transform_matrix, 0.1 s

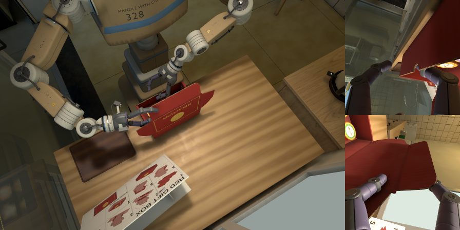R 503 -193 1037, 27 95 -14, -3 15 99, 59, tips 0 -36 146, 0 39 147. L 340 -124 866, 9 -72 -69, 94 29 -18, 39, tips 0 29 146, 0 -27 146. Base. Camera 785 -264 1808, -31 16 -94, 49 87 -1
right matrix: -0.964 -0.028 0.265 0.503 0.258 0.152 0.954 -0.193 -0.067 0.988 -0.139 1.037; gripper: 0.059; thumb: 0.000 -0.036 0.146; index: 0.000 0.039 0.147
left matrix: -0.335 0.938 0.087 0.340 0.635 0.293 -0.715 -0.124 -0.696 -0.185 -0.694 0.866; gripper: 0.039; thumb: 0.000 0.029 0.146; index: 0.000 -0.027 0.146
base: 0.000 0.000 0.000

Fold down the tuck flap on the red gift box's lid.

right matrix: -0.917 -0.215 0.336 0.499 0.309 0.150 0.939 -0.193 -0.252 0.965 -0.071 1.030; thumb: 0.000 -0.039 0.146; index: 0.000 0.037 0.147
left matrix: -0.336 0.938 0.086 0.340 0.635 0.293 -0.715 -0.124 -0.696 -0.186 -0.694 0.866; gripper: 0.038; thumb: 0.000 0.028 0.146
